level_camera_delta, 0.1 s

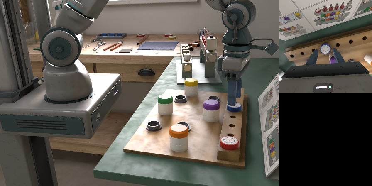R 245 327 768, 0 100 0, -49 0 -87, 52. Base. Camera 397, -2 36 93, 100 6 0

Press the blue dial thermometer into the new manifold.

R501506500 B500500500
